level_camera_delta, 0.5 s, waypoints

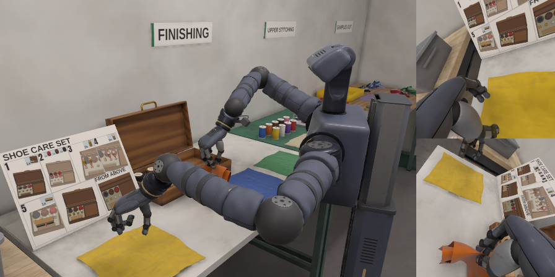R 28 523 1219, 6 100 0, -88 5 -46, 0, tips 15 29 123, 23 44 124, 6 44 124, -10 43 56, -22 42 51. L -187 565 865, 1 100 0, 99 -1 -12, 50, tips 15 -14 125, 24 -80 125, 6 -80 125, -10 -40 66, -21 -39 59. Base. Camera 680, 1 33 94, 100 -3 0

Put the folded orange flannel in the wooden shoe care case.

R543506576505563488500t504536484i494486492m497486490r500500500l500500500 L500500500500500500501t500501499i500500500m500500500r500500500l500500499 B500500500
